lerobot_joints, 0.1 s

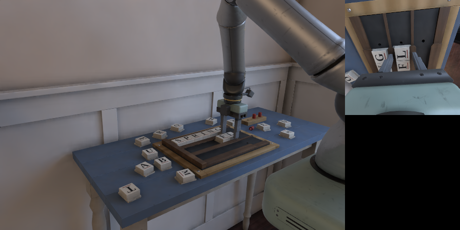R joints -32 46 -51 120 56 42 33, 469 -67 844, 0 0 -100, -100 -1 0, 54. Torso joints 522. Base. Camera -154 639 1212, 78 -55 -31, -57 -82 1
{"j1.pos": -32.1, "j2.pos": 45.8, "j3.pos": -50.7, "j4.pos": 120.2, "j5.pos": 55.8, "j6.pos": 42.0, "j7.pos": 33.4, "grip.pos": 49, "t1.pos": 522.5, "forward.pos": 0.0, "left.pos": 0.0, "turn_left.pos": 0.0}

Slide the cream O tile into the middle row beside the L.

{"j1.pos": -34.1, "j2.pos": 44.9, "j3.pos": -52.0, "j4.pos": 118.5, "j5.pos": 52.1, "j6.pos": 42.6, "j7.pos": 32.6, "grip.pos": 49, "t1.pos": 522.4, "forward.pos": 0.0, "left.pos": 0.1, "turn_left.pos": 0.0}
